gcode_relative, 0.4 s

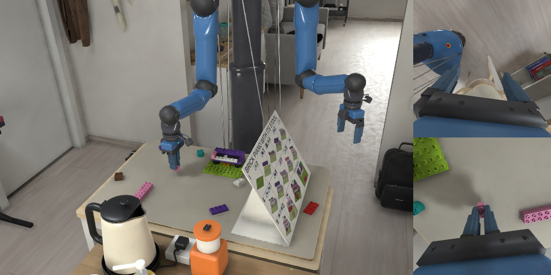R 373 -409 60, 0 0 -100, 83 -56 0, 14. L 406 300 125, 0 0 -100, 98 20 1, 94. Base. Camera 1739 -419 938, -87 9 -49, 14 99 -6

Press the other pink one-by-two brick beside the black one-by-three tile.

T1 G91 G1 X1.8 Y85.6 Z18.3 A0.2 B0.0 C30.6 S0.4
